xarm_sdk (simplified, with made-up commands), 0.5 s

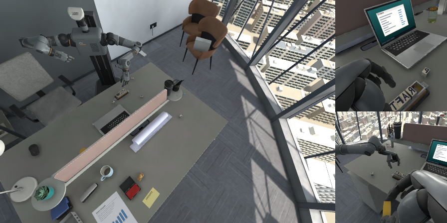R 372 -121 380, -57 24 -79, 56 82 -15, 11, tips 17 27 123, 25 65 125, 6 45 64, -14 43 57. L 512 292 138, 5 -42 -91, -95 -30 9, 29, tips 17 -15 123, 26 -77 125, 6 -44 75, -13 -41 66. Base. Camera 1590 454 1358, -48 18 -86, 19 98 10
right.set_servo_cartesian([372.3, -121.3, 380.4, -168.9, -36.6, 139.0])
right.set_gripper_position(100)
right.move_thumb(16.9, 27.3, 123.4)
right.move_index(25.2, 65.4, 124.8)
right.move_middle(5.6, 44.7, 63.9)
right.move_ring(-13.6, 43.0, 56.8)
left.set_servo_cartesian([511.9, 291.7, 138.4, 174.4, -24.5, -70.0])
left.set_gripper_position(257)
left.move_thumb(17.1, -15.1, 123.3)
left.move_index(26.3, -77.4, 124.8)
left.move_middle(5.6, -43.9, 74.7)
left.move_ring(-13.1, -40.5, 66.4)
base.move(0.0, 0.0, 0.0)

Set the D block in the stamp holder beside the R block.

right.set_servo_cartesian([372.3, -121.3, 380.6, -168.9, -36.5, 139.0])
right.set_gripper_position(0)
right.move_thumb(20.1, 43.3, 118.9)
right.move_index(24.2, 49.5, 119.8)
right.move_ring(-13.5, 43.0, 56.8)
left.set_servo_cartesian([471.0, 325.9, 143.3, 173.9, -24.7, -92.1])
left.set_gripper_position(260)
left.move_thumb(17.2, -14.9, 123.3)
left.move_index(26.0, -77.6, 124.9)
left.move_middle(5.6, -43.7, 74.4)
left.move_ring(-13.3, -40.5, 66.5)
base.move(0.2, 0.0, 0.0)
